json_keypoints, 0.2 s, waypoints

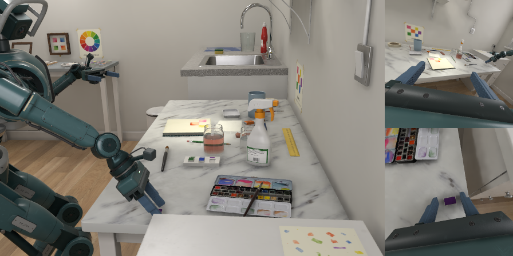R 335 -634 22, 51 -25 -82, -44 -90 0, 52. L 438 326 206, 55 -83 -7, -84 -55 1, 110. Base. Camera 76 -1451 507, 39 87 -31, 91 -42 -3
{"right": {"points": [274.1, -603.9, 120.3, 351.0, -602.0, 21.4, 319.3, -666.4, 21.6]}, "left": {"points": [372.2, 425.9, 214.0, 383.6, 290.1, 206.4, 492.2, 361.6, 204.6]}, "base": [0.0, 0.0, 0.000]}

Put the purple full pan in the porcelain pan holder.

{"right": {"points": [274.4, -603.7, 119.7, 351.3, -601.9, 20.8, 319.5, -666.3, 21.1]}}
